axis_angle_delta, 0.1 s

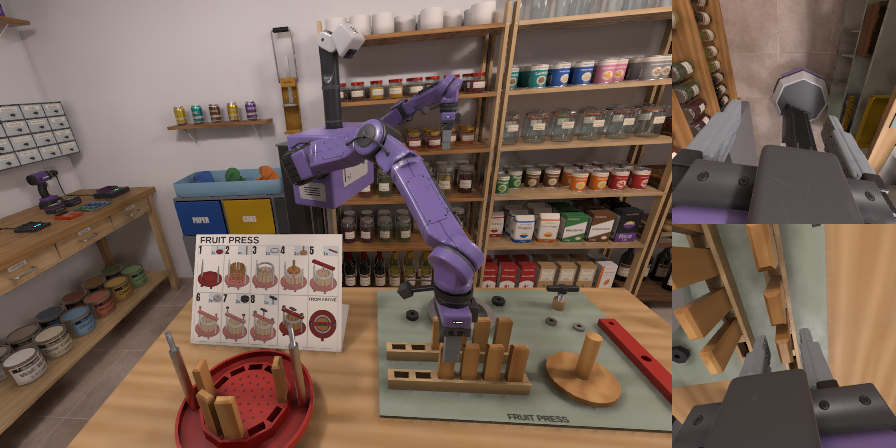R 569 -486 117, 1 0 -100, 40 -92 0, 36. L 375 320 382, 0 0 -100, 22 -97 0, 94. Base. Camera 642 -1009 625, -48 78 -40, 87 49 -7

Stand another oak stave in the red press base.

right position: -0.1 0.0 0.0; gripper: 0.0
left position: 0.0 0.0 0.0
base: 0.0 0.0 0.0
